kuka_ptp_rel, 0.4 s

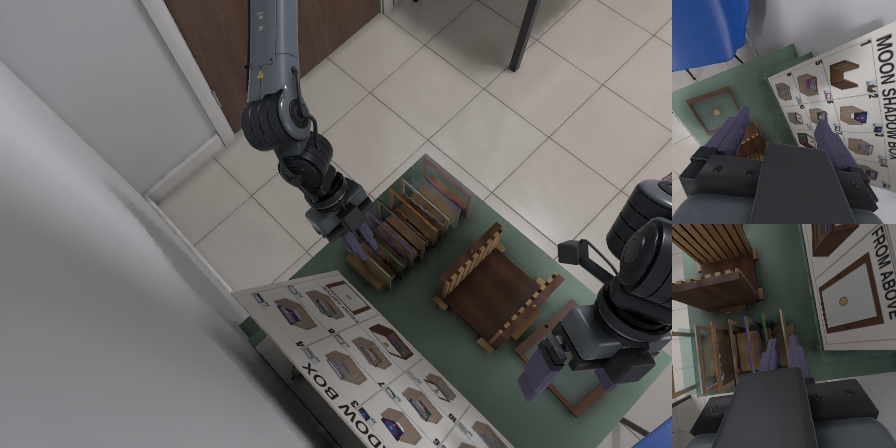R joints 54 20 -82 70 -51 -4 36, 489 14 136, -1 52 -85, 100 1 0, 16. L joints 4 12 4 125 25 -104 32, 476 362 350, 44 12 -89, 78 -55 31, 94. Torso joints 658. Base. Camera 668 272 1039, -18 -33 -93, -73 68 -10

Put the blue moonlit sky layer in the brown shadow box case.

R: PTP_REL {A1 -1.53, A2 -2.59, A3 -1.20, A4 -5.63, A5 2.43, A6 1.39, A7 -3.08}
